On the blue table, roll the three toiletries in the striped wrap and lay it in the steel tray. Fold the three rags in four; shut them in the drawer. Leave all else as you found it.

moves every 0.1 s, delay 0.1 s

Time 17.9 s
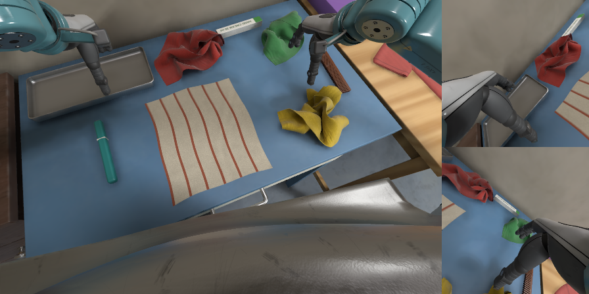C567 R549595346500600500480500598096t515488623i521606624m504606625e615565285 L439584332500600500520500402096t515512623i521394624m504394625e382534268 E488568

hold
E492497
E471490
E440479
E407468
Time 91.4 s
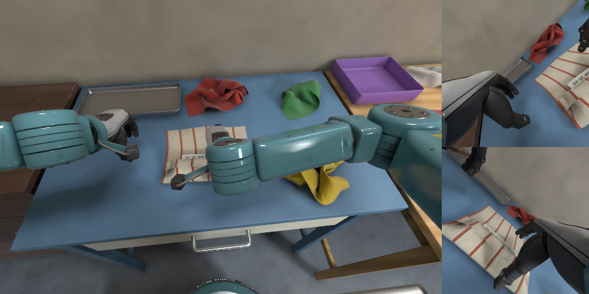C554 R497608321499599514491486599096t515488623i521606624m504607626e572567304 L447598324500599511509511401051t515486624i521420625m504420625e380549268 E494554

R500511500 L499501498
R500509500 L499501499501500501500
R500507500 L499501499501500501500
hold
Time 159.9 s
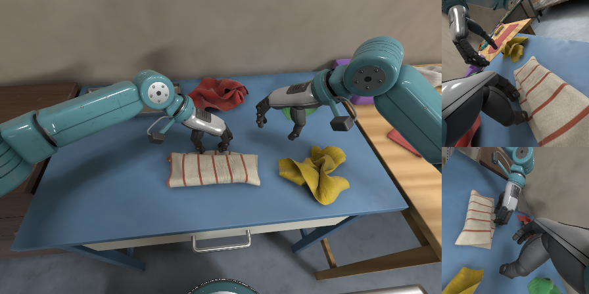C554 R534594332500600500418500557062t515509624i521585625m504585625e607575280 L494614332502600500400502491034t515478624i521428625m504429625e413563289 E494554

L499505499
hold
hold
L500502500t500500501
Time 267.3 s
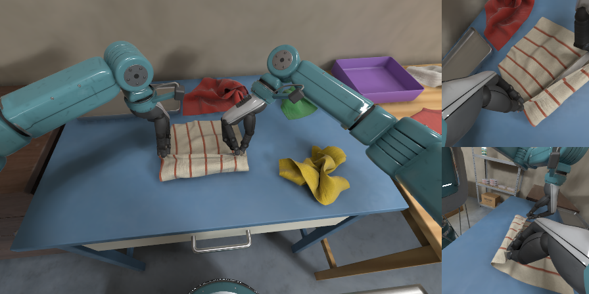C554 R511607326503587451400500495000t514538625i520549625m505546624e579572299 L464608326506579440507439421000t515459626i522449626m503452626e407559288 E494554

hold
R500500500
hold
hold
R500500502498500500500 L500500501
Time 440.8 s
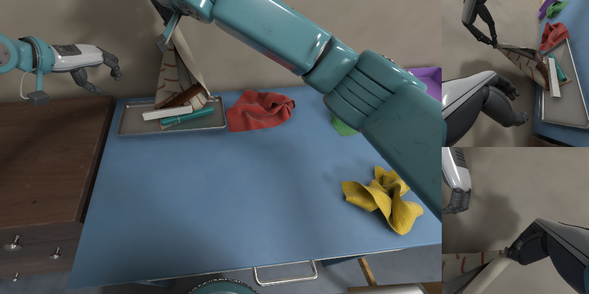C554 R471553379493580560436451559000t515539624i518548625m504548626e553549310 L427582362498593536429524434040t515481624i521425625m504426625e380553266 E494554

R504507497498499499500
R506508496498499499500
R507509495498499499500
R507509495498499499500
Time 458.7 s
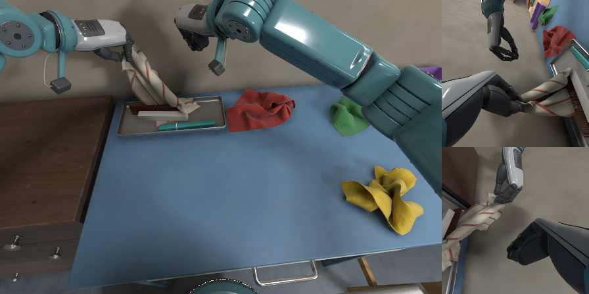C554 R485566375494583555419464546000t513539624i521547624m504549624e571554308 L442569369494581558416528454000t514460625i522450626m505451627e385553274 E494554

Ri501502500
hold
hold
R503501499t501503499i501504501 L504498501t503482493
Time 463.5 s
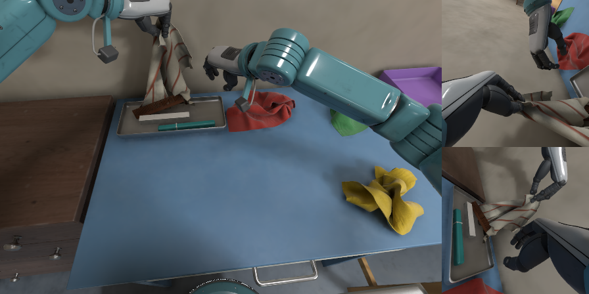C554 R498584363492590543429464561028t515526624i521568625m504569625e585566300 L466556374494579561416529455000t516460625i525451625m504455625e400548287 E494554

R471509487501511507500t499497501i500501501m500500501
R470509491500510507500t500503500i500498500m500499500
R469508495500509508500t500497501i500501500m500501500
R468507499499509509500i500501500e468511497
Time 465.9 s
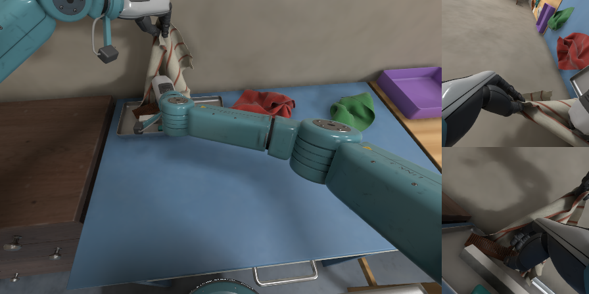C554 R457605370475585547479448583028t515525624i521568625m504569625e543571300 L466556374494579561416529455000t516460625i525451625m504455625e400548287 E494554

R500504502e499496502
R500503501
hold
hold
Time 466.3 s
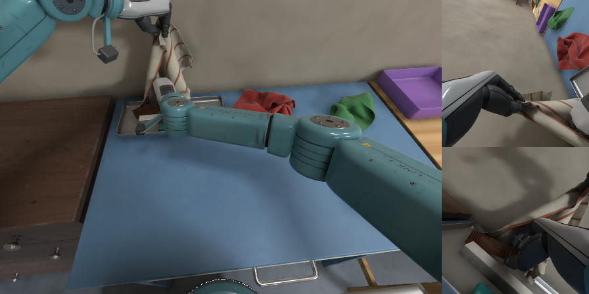C554 R457607371475585547479448583028t515525624i521568625m504569625e542569301 L466556374494579561416529455000t516460625i525451625m504455625e400548287 E494554

hold
hold
R500500500498500500500
R500500500496499500500
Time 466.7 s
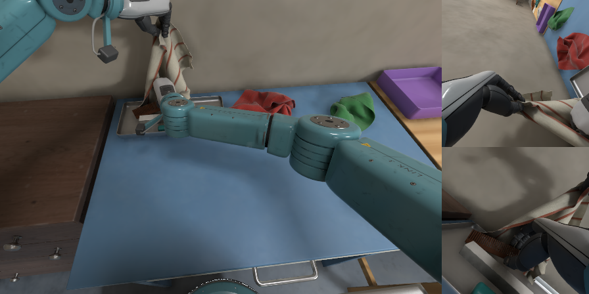C554 R457607371475585546479449583028t515525624i521568625m504569625e542569301 L466556374494579561416529455000t516460625i525451625m504455625e400548287 E494554

R499501501494499499500
R500502502492500499500e497489504
R500501501493500500500
R500500501495500500500e499489504
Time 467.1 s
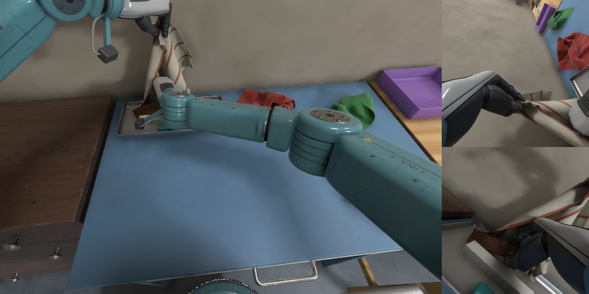C554 R457608371475589538478457587028t515525624i521568625m504569625e541567302 L466556374494579561416529455000t516460625i525451625m504455625e400548287 E494554

R500501500
R499500500499500500500
hold
R500500500
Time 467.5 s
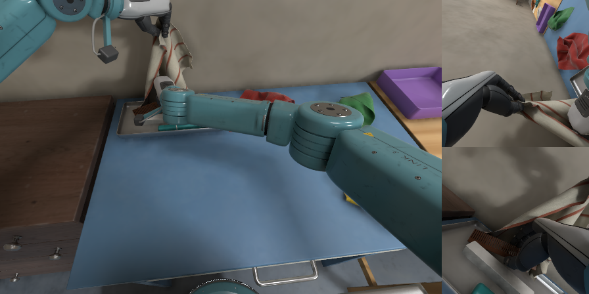C554 R457608371475590535478460589028t515525624i521568625m504569625e541564303 L466556374494579561416529455000t516460625i525451625m504455625e400548287 E494554

hold
Rt500501500
Rt500505500i500496500m500495500
hold
Rt500505500i500495500m500495500
Rt500505500i500495500m500495500
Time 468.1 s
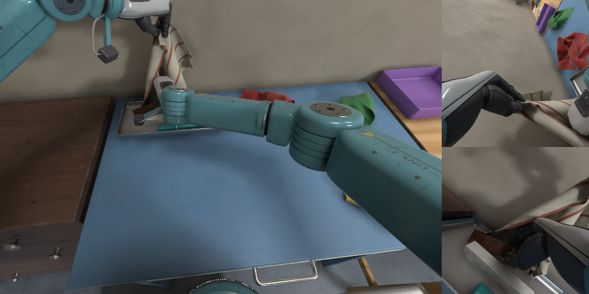C554 R457608371475590535478460589021t515529625i521565625m504565625e541564303 L466556374494579561416529455000t516460625i525451625m504455625e400548287 E494554

Rt500505500i500495500m500495500
Rt500505500i500495500m500495500
Rt500505500i500495500m500495500
Rt500500499i500495500m500495500
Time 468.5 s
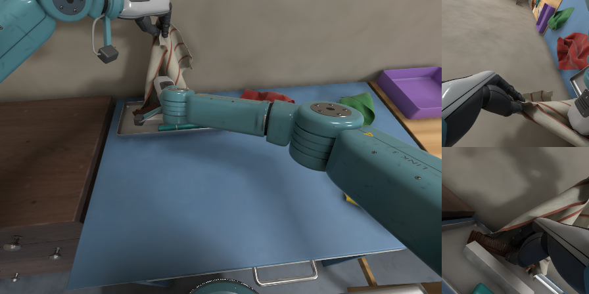C554 R457608371475590535478460589010t515534625i521560625m504559625e541564303 L466556374494579561416529455000t516460625i525451625m504455625e400548287 E494554

Rt500502499i500499499m500499499
Rt500509497i500495498m500497498
Rt501516496i499492497m500496498
Rt502518494i499490496m500495498
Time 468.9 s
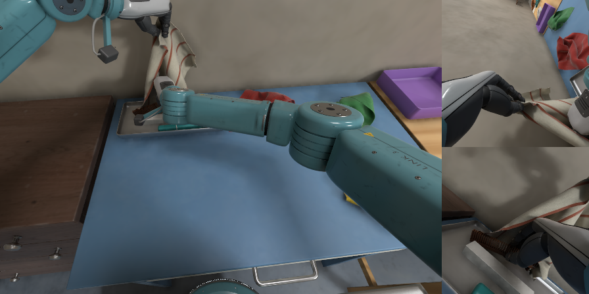C554 R457608371475590535478460589007t515535624i521557625m504557625e541564303 L466556374494579561416529455000t516460625i525451625m504455625e400548287 E494554

hold
hold
hold
hold
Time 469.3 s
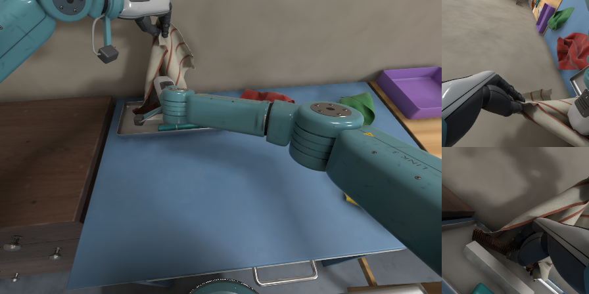C554 R457608371475590535478460589004t515537624i521556625m504557625e541564303 L466556374494579561416529455000t516460625i525451625m504455625e400548287 E494554

hold
hold
hold
hold
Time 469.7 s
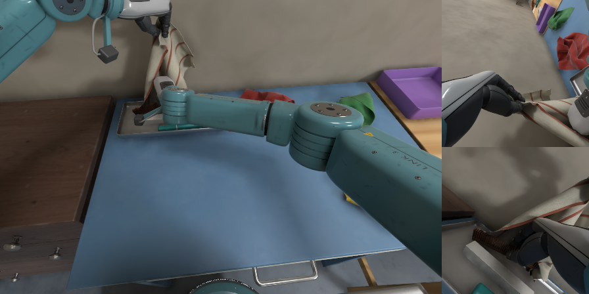C554 R457608371475590535478460589004t515537624i521556625m504557625e541564303 L466556374494579561416529455000t516460625i525451625m504455625e400548287 E494554

hold
hold
hold
hold
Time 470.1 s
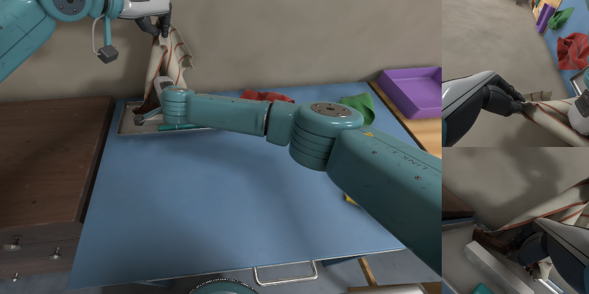C554 R457608371475590535478460589004t515537624i521556625m504557625e541564303 L466556374494579561416529455000t516460625i525451625m504455625e400548287 E494554

hold
hold
hold
hold
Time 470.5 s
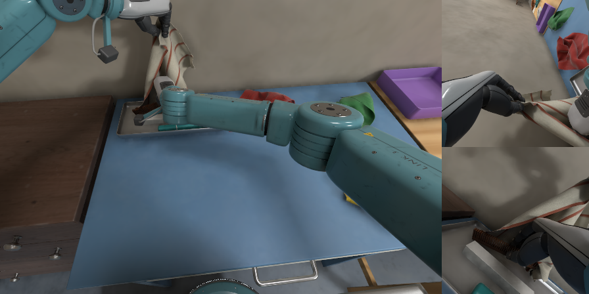C554 R457608371475590535478460589004t515537624i521556625m504557625e541564303 L466556374494579561416529455000t516460625i525451625m504455625e400548287 E494554

hold
hold
hold
hold
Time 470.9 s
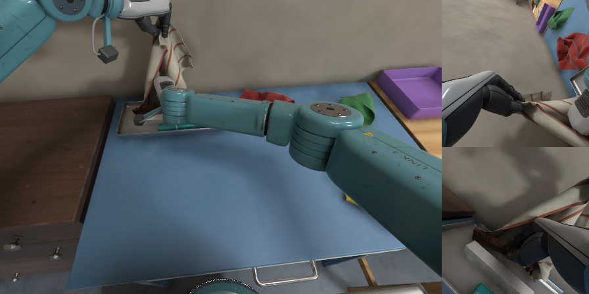C554 R457608371475590535478460589004t515537624i521556625m504557625e541564303 L466556374494579561416529455000t516460625i525451625m504455625e400548287 E494554

hold
hold
hold
L500498499
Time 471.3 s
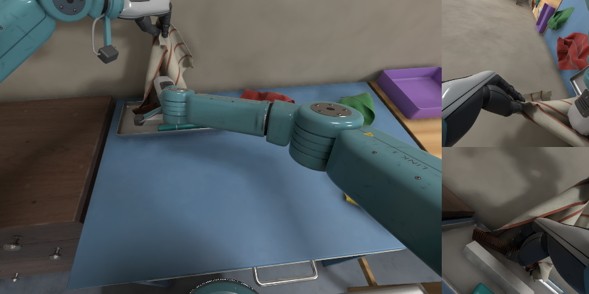C554 R457608371475590535478460589004t515537624i521556625m504557625e541564303 L466556374494579561416529455000t516460625i525451625m504455625e400548287 E494554

L500497499
L499495499
L499494499501500500500
L499494499
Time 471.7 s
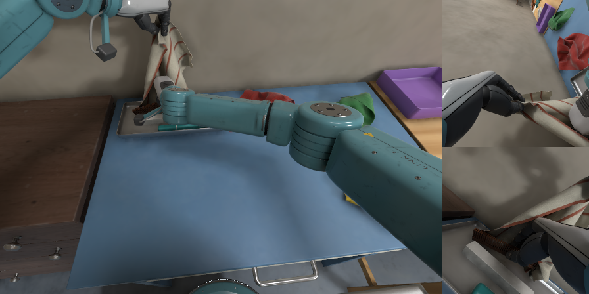C554 R457608371475590535478460589004t515537624i521556625m504557625e541564303 L466555374494579561416529455000t516460625i525451625m504455625e400547287 E494554

L499494499
L500494498
L500494498501500501500
L499494499
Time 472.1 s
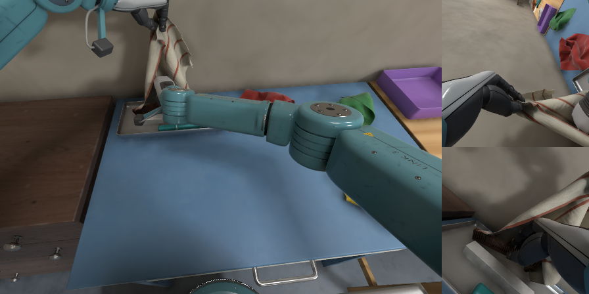C554 R457608371475590535478460589004t515537624i521556625m504557625e541564303 L466552373494578562416530455000t516460625i525451625m504455625e399546287 E494554

L499495499
L499495499
L499494499501500500500
L499494499
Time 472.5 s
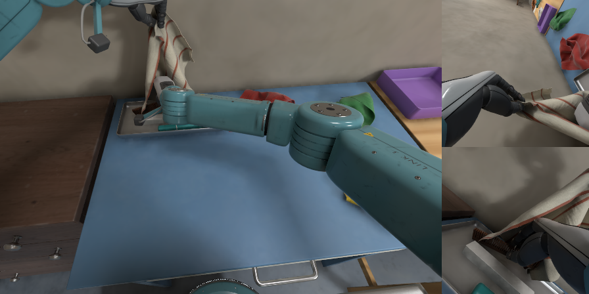C554 R457608371475590535478460589004t515537624i521556625m504557625e541564303 L466550372494578563416529455000t516460625i525451625m504455625e399545287 E494554

L500494499
L500495499
L500496499501500500500
hold
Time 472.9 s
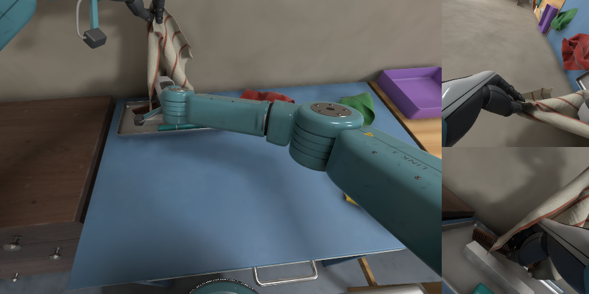C554 R457608371475590535478460589004t515537624i521556625m504557625e541564303 L465548372494577563416530455000t516460625i525451625m504455625e399544287 E494554

hold
L500500500
hold
hold
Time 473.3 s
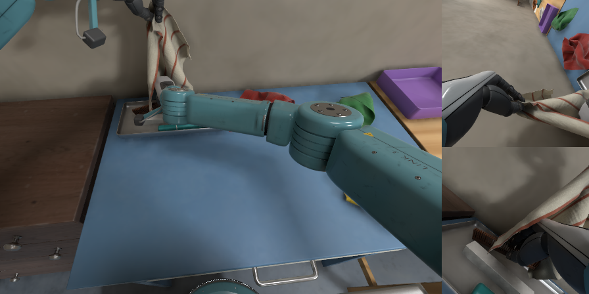C554 R457608371475590535478460589004t515537624i521556625m504557625e541564303 L465547372494577564416530456000t516460625i525451625m504455625e399544287 E494554

hold
hold
hold
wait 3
L500498499
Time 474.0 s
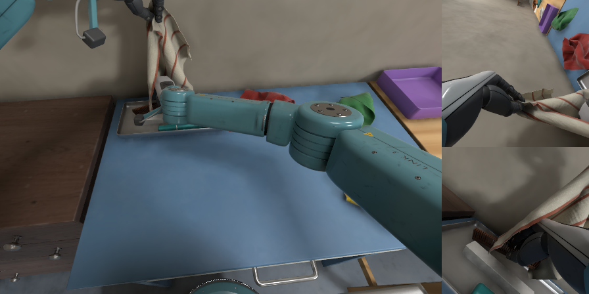C554 R457608371475590535478460589004t515537624i521556625m504557625e541564303 L465547372494577564416530456000t516460625i525451625m504455625e399544287 E494554

L500497499
L500495499
L500495499501500500500
L500495499
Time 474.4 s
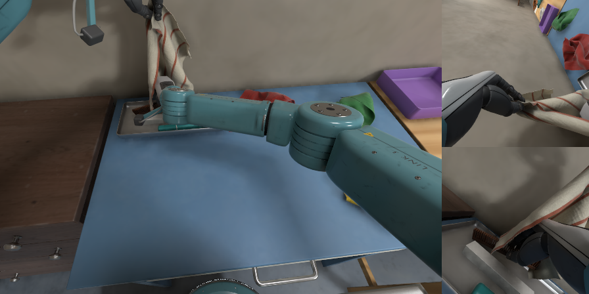C554 R457608371475590535478460589004t515537624i521556625m504557625e541564303 L465546372494577564416530456000t516460625i525451625m504455625e399544287 E494554

L500495499501500500500
L500494499
L500494499501500500500
L500494499
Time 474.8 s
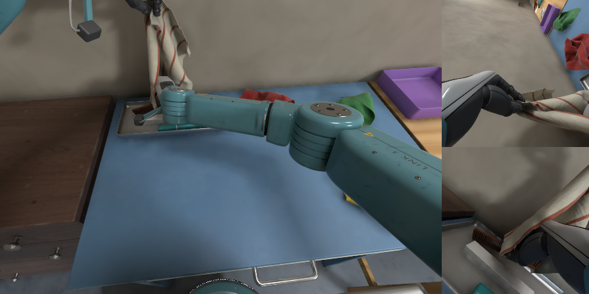C554 R457608371475590535478460589004t515537624i521556625m504557625e541564303 L465543371494576565416531456000t516460625i525451625m504455625e399543287 E494554

L499494498501500500500
L499494498
L500494499501500500500
L500494499
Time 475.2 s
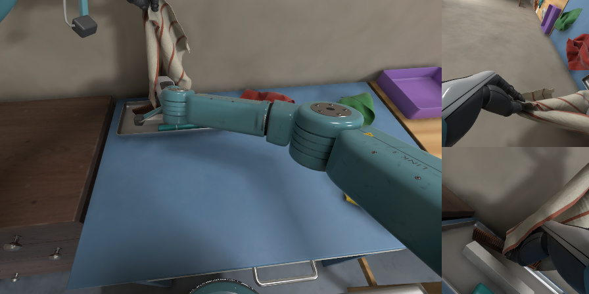C554 R457608371475590535478460589004t515537624i521556625m504557625e541564303 L465541371494575566416531456000t516460625i525451625m504455625e398542287 E494554

L500494499
L500494499501500500500
L500495499
L500495499501500500500
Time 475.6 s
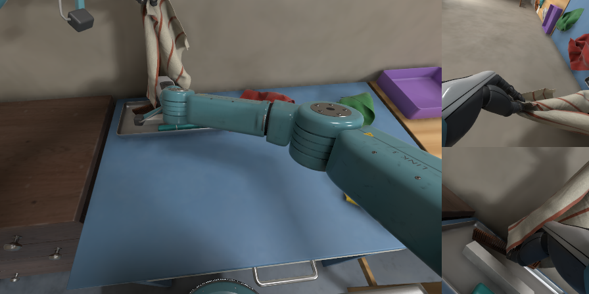C554 R457608371475590535478460589004t515537624i521556625m504557625e541564303 L465538370494574567416532457000t516460625i525451625m504455625e398541287 E494554

L500495499
L500495499
hold
hold
